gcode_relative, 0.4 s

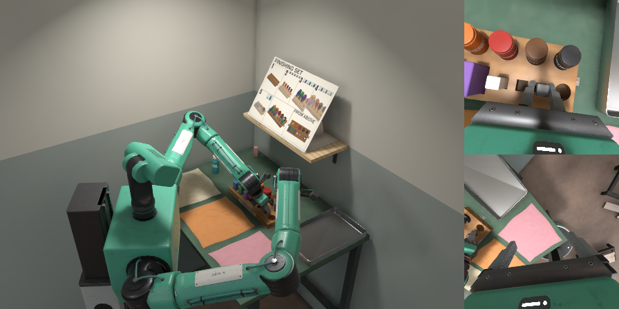R 534 68 266, 0 0 -100, 0 -100 0, 110. L 511 430 48, 39 21 -89, 49 -87 1, 28. Base. Camera 299 -1094 1321, 3 84 -54, 100 -5 -1

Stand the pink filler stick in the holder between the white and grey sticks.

T2 G91 G1 X0.1 Y-0.3 Z3.1 A0.0 B0.0 C0.0 S31.6
